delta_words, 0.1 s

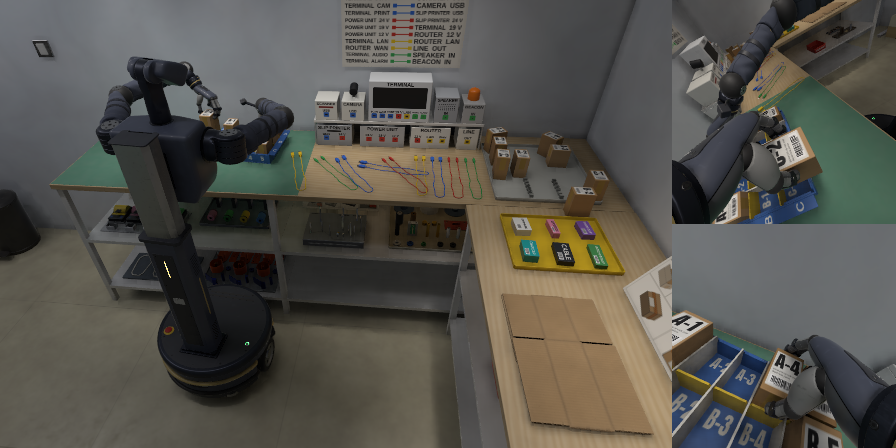R -398 992 2079, -23 95 22, 21 -17 96, 76, tips 15 3 125, 24 95 126, 6 93 125, -10 43 56, -22 41 51. L -613 859 1907, -5 96 -26, -98 0 21, 48, tips 15 -15 124, 25 -78 125, 6 -78 125, -10 -43 56, -22 -42 51. Base. Camera 1091, -2 62 78, 100 3 0

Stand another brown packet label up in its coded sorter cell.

R right 0 open 3t500498500i500502500m500502500r500499500l500500500 L up 1 close 15t502475494i498513498m500512497r500500500l501501501 B500500500
